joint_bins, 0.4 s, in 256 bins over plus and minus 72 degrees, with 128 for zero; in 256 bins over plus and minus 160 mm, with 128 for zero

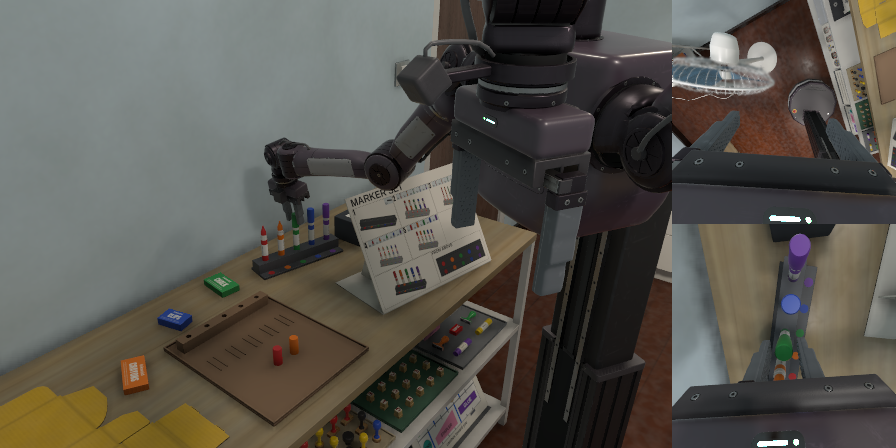R joints 15 33 47 50 22 -85 74, 282 -732 936, -18 -10 -98, -48 88 0, 32. L joints -2 144 19 105 -84 55 119, 397 344 1416, 0 0 -100, 0 -100 0, 110. Torso joints 922. Base. Camera 670 700 1647, -30 -84 -44, -94 34 -1

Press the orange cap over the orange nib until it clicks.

127 128 127 133 129 124 127 77 128 128 128 128 128 128 128 255 128 128 128 128
